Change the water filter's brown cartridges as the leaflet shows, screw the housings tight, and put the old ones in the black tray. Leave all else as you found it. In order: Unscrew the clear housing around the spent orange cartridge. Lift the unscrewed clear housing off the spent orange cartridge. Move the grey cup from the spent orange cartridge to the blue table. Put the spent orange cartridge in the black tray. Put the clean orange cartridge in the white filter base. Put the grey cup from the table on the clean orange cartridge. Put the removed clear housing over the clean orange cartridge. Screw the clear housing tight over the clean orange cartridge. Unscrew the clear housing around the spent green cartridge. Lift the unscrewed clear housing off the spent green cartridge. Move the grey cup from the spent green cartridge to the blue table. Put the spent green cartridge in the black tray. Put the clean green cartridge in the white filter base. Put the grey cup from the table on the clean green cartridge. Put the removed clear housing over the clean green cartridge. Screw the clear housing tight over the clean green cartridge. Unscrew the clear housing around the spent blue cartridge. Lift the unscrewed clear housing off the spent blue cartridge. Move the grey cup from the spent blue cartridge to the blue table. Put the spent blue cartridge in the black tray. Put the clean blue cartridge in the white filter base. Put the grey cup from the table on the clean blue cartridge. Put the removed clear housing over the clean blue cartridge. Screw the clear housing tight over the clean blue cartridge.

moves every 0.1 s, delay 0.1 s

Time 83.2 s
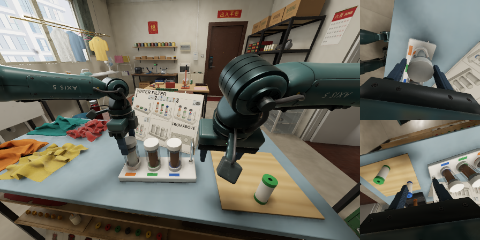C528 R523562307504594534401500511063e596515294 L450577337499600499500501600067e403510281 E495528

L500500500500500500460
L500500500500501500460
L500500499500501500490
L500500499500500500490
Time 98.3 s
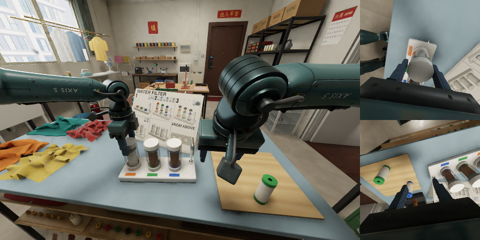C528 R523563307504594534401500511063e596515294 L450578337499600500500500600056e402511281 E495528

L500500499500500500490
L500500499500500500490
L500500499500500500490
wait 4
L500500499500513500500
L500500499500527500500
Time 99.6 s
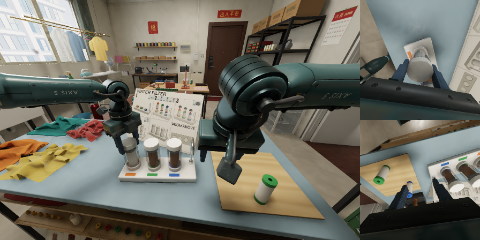C528 R523563307504594534401500511063e596515294 L450578337499600499561501579055e401515282 E495528

L500500500500553500500e497507501
L500500500500553499500
L500500500500554499500
L500500500500553499500
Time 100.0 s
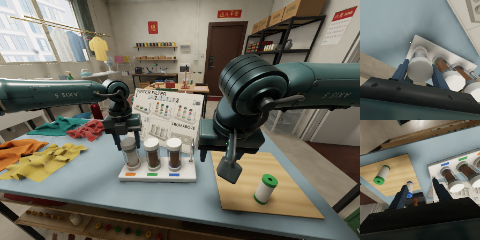C528 R523562307504594534401500511063e596515294 L450578337499600499599501510055e399518283 E495528

L500500500500553499500
L500500500500552499500e497506501
L500500500500552499500
L500500500500553499500
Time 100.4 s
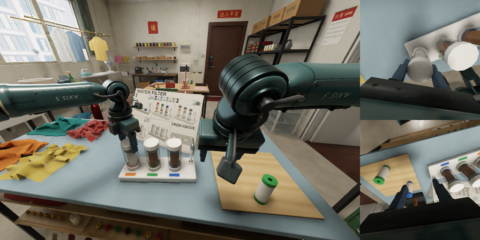C528 R523563307504594534401500511063e596515294 L450579337498600499576501435055e398522284 E495528

L501500500500553499500
L501500500500553499500e498504500
L501499500499552499500
L500499500499553499500
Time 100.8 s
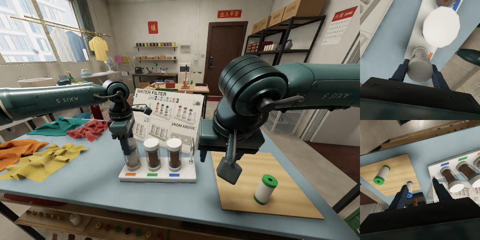C528 R523563307504594534401500511063e596515294 L450579337498600500505500400055e397525284 E495528

L500499500499554499500
L500499499499553499500
L501499499499553499500
L501499499499552500500e500503501
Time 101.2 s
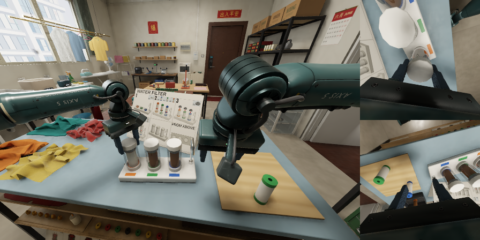C528 R523563307504594534401500511063e596515294 L450579337499600500432499427055e396528285 E495528

L500499499499547500500
L500499499499539500500
L500499499499527500500
L500499499499518500500
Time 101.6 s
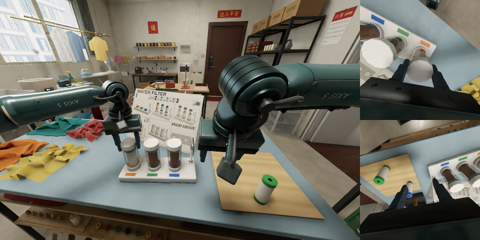C528 R523563307504594534401500511063e596515294 L450579337499600500402499483055e396530285 E495528

L500499499499513500500
L500499499499509500500
L500499499499505500500
hold
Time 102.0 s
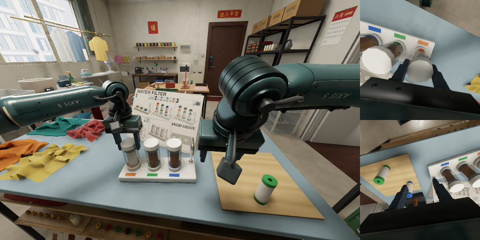C528 R523563307504594534401500511063e596515294 L450579337499600500400499497055e396531286 E495528

hold
L500499499500503500517
hold
hold
hold
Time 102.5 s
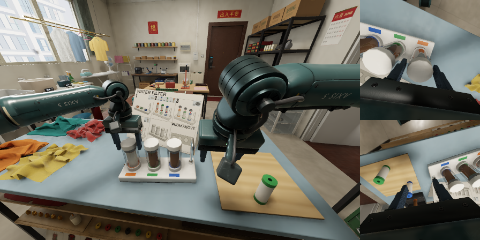C528 R523563307504594534401500511063e596515294 L450579337499600500400499499071e396531286 E495528

hold
hold
L500496501
L500488501
L501479500500502500500
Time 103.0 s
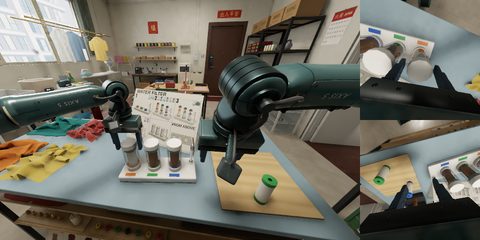C528 R523563307504594534401500511063e596515294 L450578337499600499400499500072e396531286 E495528

L504473500500504500500
L512474500500506500500
L525479500500509500500
L534486500500512500500e525489511
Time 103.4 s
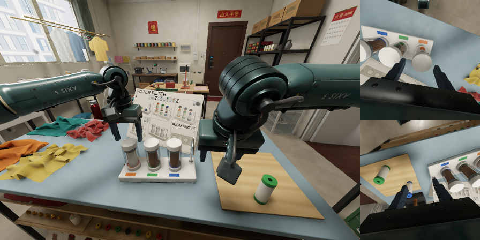C528 R523563307504594534401500511063e596515294 L453568337500600499400500505072e399527286 E495528

L537492499500512500500e527491512
L532497499500510500500e523495510
L524500499500507500500
L514500500500504500500
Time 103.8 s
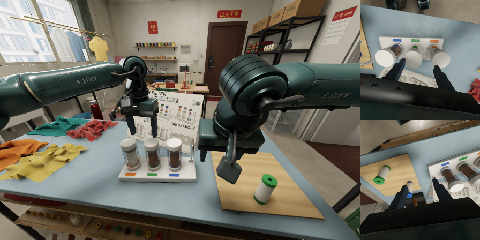C528 R523563307504594534401500511063e595515294 L468563337499600499403499522072e410523291 E495528

L506500500
L501500500
hold
hold
hold
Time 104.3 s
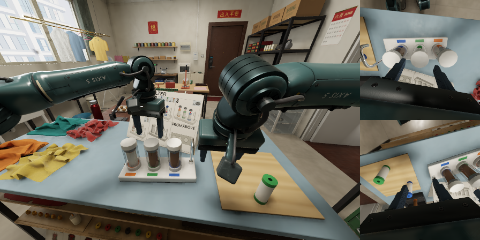C528 R523563307504594534401500511063e596515294 L471563337499600499403499526072e413523292 E495528

L500511499
L500523499
L500528499
L500528500
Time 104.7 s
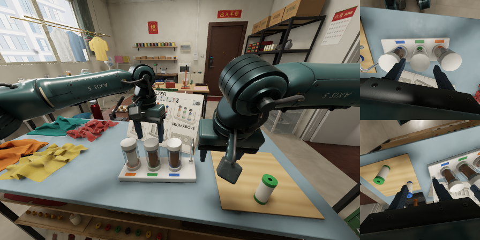C528 R523563307504594534401500511063e596515294 L471570337499600499403499526072e412525293 E495528

L500522500
L500515500
L500507499
hold
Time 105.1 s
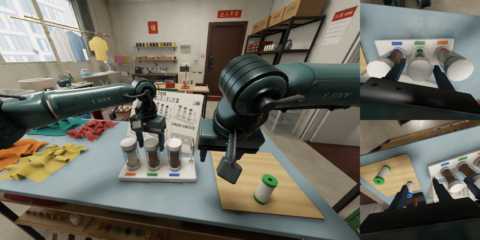C528 R523563307504594534401500511063e596515294 L471578337499600499403499526072e410529294 E495528

L500500500
L500500500500500499460
L500500500500500499460
L500500500500500500460
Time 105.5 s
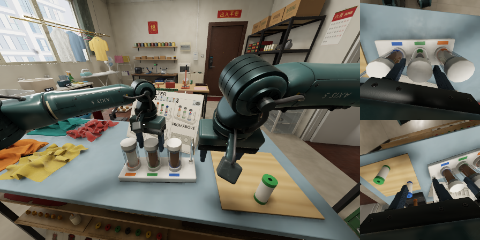C528 R523563307504594534401500511063e596515294 L471578337500600499403500526066e410530294 E495528

L500500500500500500460
L500500500500500500460
L500500500500500500490
L500500500500500500490
L500500500500500500490
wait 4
L500500501500488500500
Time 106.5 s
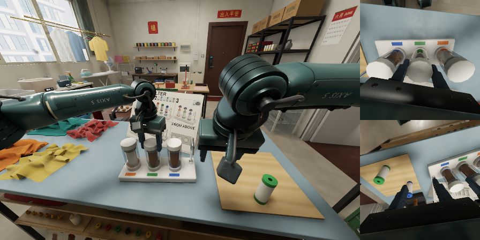C528 R523563307504594534401500511063e596515294 L471578337500600499403500526055e410530294 E495528

L500500501500475500500
L500500501500462500500
L500500501500452500500e501491498
L500500501500449500500
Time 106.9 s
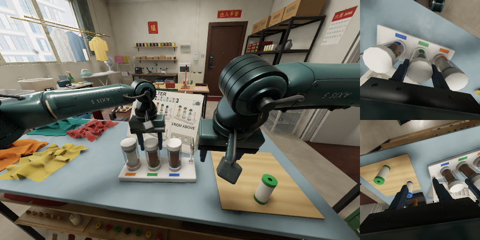C528 R523563307504594534401500511063e596515294 L472578337500600500401500484055e410529294 E495528

L500500501499448500500
L499500500499448500500
L499500500499449500500
L499500500499449500500e502491498
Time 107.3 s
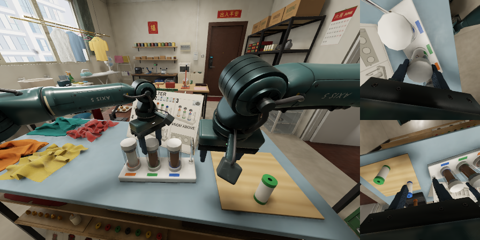C528 R523563307504594534401500511063e595515294 L472578337500600500450500413055e410525293 E495528

L499500500499449500500
L499500500499449500500
L499500499499449500500
L499500499499449500500e502491497
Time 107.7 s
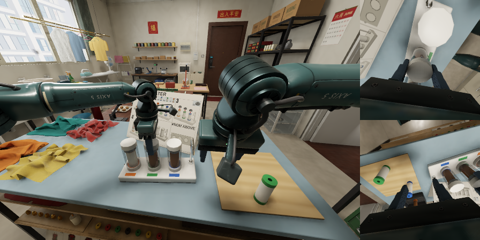C528 R523563307504594534401500511063e595515294 L472578337499600501515501401055e411523292 E495528

L498500499499448499500
L498500499499449499500
L499500498498448499500e503490497
L499500498498449499500
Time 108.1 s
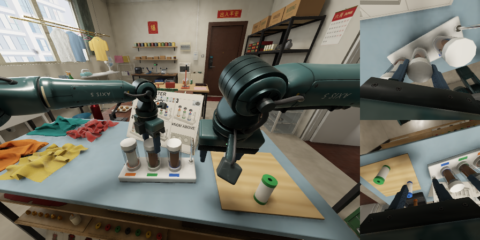C528 R523563307504594534401500511063e595515294 L472578338499600501580501440055e412519291 E495528

L499501498499448499500
L499501497499449499500
L499501497499448499500
L500501497499449499500e504489495
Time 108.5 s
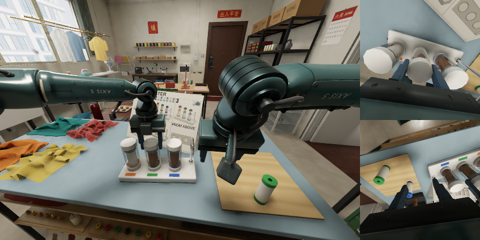C528 R523563307504594534401500511063e595515294 L471578338498600501599502514055e414515290 E495528

L500501497499450499500
L500501497499449499500
L500501497499448499500
L500501497499449499500
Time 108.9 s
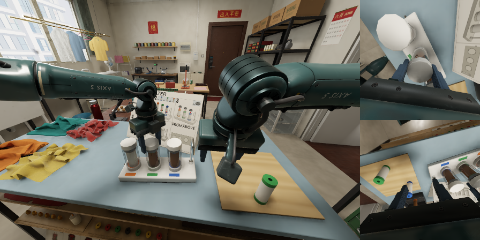C528 R523563307504594534401500511063e596515294 L471578337498600500561501579055e417510288 E495528

L501501498499452499500
L501501498500462499500
L501501498500475499500e505492496
L501501498500488499500
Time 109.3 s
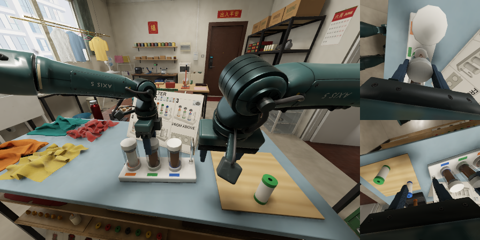C528 R523563307504594534401500511063e596515294 L471578337499600500502500600055e419506286 E495528

L501501498500496499500
hold
hold
L501501499500500499515
L501501499500500499512
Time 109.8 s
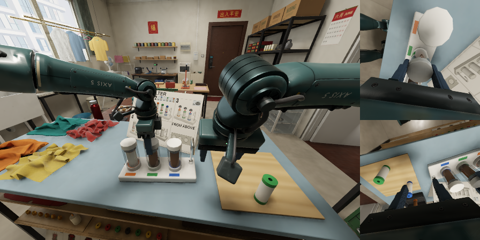C528 R523562307504594534401500511063e596515294 L471577337499600500495500600055e420504285 E495528

hold
hold
L500500500500508500500
L500500500500523500500
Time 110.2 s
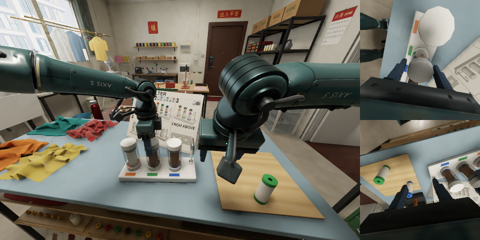C528 R523562307504594534401500511063e596515294 L471578337500600500494500600067e420504285 E495528

L500500500500536500500
L500500500500545500500
L500499501500549500500
L501499501500551500500
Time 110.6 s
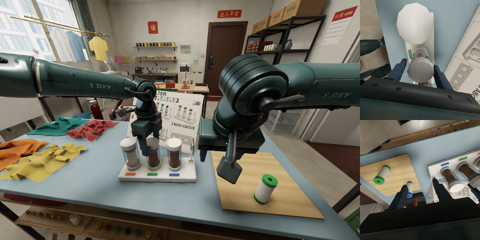C528 R523562307504594534401500511063e596515294 L471578337499600500543501590067e418508287 E495528

L501500500501551499500
L500500500501551499500
L500500500500551500500e497507503
L501500501500551500500
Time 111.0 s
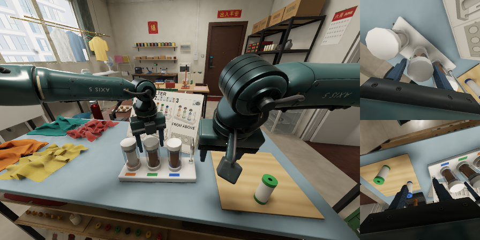C528 R523562307504594534401500511063e596515294 L471578337500600500594500534067e414513289 E495528

L501500501500550500500
L499500500501551500500
L500500500501551499500
L500500500500551500500
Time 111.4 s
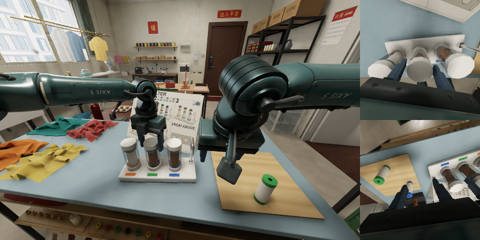C528 R523563307504594534401500511063e596515294 L471578337499600500591501458067e413517290 E495528

L500500500500550500500
L500500500500550500500e498507502
L500500500500550500500
L500500500500551500500
